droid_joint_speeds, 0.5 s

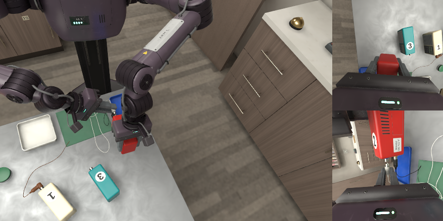R joints 95 53 -102 115 -31 22 155, 449 6 162, 0 81 -58, 12 -58 -81, 11. L joints 112 16 -111 78 -67 18 161, 595 31 159, 19 -14 -97, 8 -98 16, 50. Torso joints 711. Camera 841 -43 875, -41 29 -87, 32 94 16

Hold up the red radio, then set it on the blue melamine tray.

[0.00, -0.01, 0.01, -0.01, 0.00, 0.00, 0.02, 1.00, 0.00, 0.00, 0.00, 0.00, 0.00, 0.00, 0.00, 0.64, 0.000]
